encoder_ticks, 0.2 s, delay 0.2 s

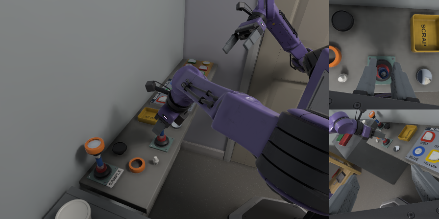R joints 148 119 71 135 -26 -92 -148, 354 -287 235, 47 73 -49, 61 -67 -43, 94. L joints 119 23 63 98 74 66 38, 572 26 70, 43 -14 -89, -32 -95 0, 28. Torso joints 585. Base. Camera 436 521 518, 19 -78 -59, -97 -23 -1
3732,3399,2852,3589,1750,997,361,94,3401,2315,2764,3165,2886,2795,2485,28,585,0,0,2048

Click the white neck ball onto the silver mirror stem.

3732,3398,2852,3589,1749,997,361,94,3484,2360,2747,3203,2889,2857,2552,34,585,0,0,2048
